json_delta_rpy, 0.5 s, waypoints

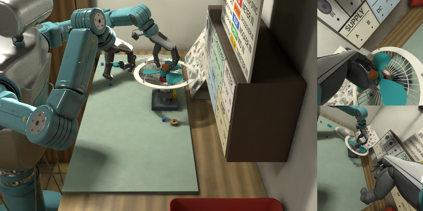R 468 -164 1145, 0 0 -100, 71 71 0, 40, tips 15 9 115, 15 84 117, 6 44 74. L 612 203 992, 0 0 -100, -99 17 0, 37, tips 16 -21 124, 25 -72 126, 6 -73 126. Base. Camera 573 -1144 1671, 1 84 -54, 100 -1 1

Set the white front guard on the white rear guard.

{"right": {"position": {"x": -0.4, "y": 0.8, "z": -0.2}, "grip": 0.40, "thumb": {"thumb_x": 0.3, "thumb_y": 0.4, "thumb_z": 0.6}, "middle": {"middle_x": 0.0, "middle_y": 0.0, "middle_z": -0.1}}, "left": {"position": {"x": 0.0, "y": 0.0, "z": 26.0}, "rotation": {"roll": 0.2, "pitch": 0.0, "yaw": 0.1}, "grip": 0.37, "thumb": {"thumb_x": 0.0, "thumb_y": 0.1, "thumb_z": 0.0}, "index": {"index_x": -0.2, "index_y": 0.3, "index_z": 0.1}, "middle": {"middle_x": 0.4, "middle_y": 0.5, "middle_z": 0.3}}, "base": {"forward": 0.0, "left": 0.1, "turn_left": 0.0}}
